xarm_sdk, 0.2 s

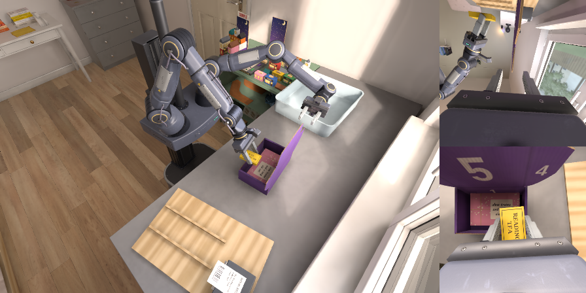R 515 -95 172, 46 4 -88, 9 -100 0, 51. L 636 132 288, 1 -100 0, 100 1 -3, 44. Base. Camera 773 -610 953, -41 47 -78, 79 61 -5
right.set_servo_cartesian([514.6, -95.4, 171.6, 180.0, -27.8, 5.3])
right.set_gripper_position(394)
left.set_servo_cartesian([635.9, 131.6, 288.1, -86.3, 88.2, -175.7])
left.set_gripper_position(341)
base.move(0.0, 0.0, 0.0)

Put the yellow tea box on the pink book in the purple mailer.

right.set_servo_cartesian([542.0, -46.7, 154.9, 179.9, -27.8, 1.4])
right.set_gripper_position(376)
left.set_servo_cartesian([636.0, 131.9, 288.1, -89.9, 88.2, -179.3])
base.move(-0.1, 0.0, 0.0)
